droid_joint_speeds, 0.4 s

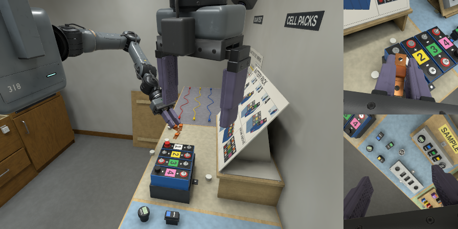R joints 133 13 -138 61 -79 55 -111, 603 -217 453, 2 6 -100, 85 -53 -2, 94. L joints 80 72 -110 126 -9 -21 -100, 491 183 184, 63 -51 -58, -63 -78 -1, 20. Torso joints 774. Base. Camera 621 -468 563, -19 87 -45, 98 20 -2

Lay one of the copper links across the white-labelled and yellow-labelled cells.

[0.00, 0.00, 0.00, 0.00, 0.00, 0.00, 0.00, 0.00, 0.15, -0.71, -0.01, -1.15, -0.37, 1.72, -0.67, 0.85, 0.001, 0.000, 0.000, 0.000]
